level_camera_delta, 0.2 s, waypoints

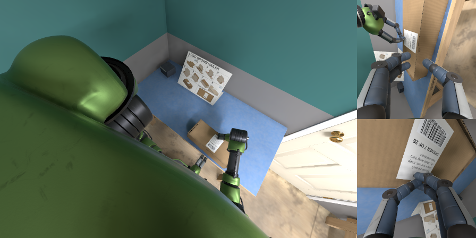R 294 818 248, -35 88 32, -90 -41 16, 0, tips 0 2 141, 12 4 145, -12 3 145. L 144 771 93, 55 53 65, -34 85 -40, 24, tips 0 21 145, 12 -20 147, -12 -20 146. Base. Camera 1778, 0 90 44, 100 0 0

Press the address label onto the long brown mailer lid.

R502502502500500500500t500509495i500489495m500490495 L500500500t500500500i500500500m500500500 B500500500
